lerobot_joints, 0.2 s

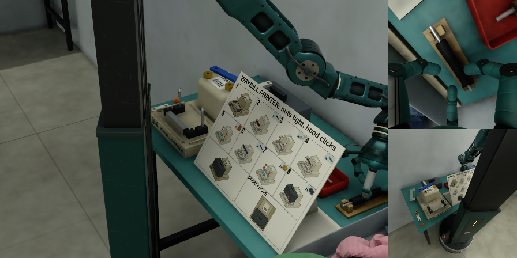R joints -1 36 38 -33 -96 -55, 510 -52 52, 0 0 -100, 52 85 0, 44, tips 0 -31 136, 26 15 137, -26 15 136. Torso joints 796. Base. Camera 52 -1190 994, 0 83 -55, 100 0 0
{"j1.pos": -0.9, "j2.pos": 35.5, "j3.pos": 37.6, "j4.pos": -33.0, "j5.pos": -96.2, "j6.pos": -54.5, "grip.pos": 30, "thumb_x.pos": 0.0, "thumb_y.pos": -30.6, "thumb_z.pos": 136.2, "index_x.pos": 26.2, "index_y.pos": 15.1, "index_z.pos": 136.7, "middle_x.pos": -25.8, "middle_y.pos": 14.9, "middle_z.pos": 136.1, "t1.pos": 795.6, "forward.pos": 0.0, "left.pos": 0.0, "turn_left.pos": 0.0}

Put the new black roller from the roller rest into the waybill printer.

{"j1.pos": -1.0, "j2.pos": 34.4, "j3.pos": 41.4, "j4.pos": -33.1, "j5.pos": -98.3, "j6.pos": -55.9, "grip.pos": 29, "thumb_x.pos": 0.0, "thumb_y.pos": -30.5, "thumb_z.pos": 136.2, "index_x.pos": 25.9, "index_y.pos": 14.7, "index_z.pos": 136.6, "middle_x.pos": -26.0, "middle_y.pos": 14.7, "middle_z.pos": 136.0, "t1.pos": 773.4, "forward.pos": 0.0, "left.pos": 0.0, "turn_left.pos": 0.0}
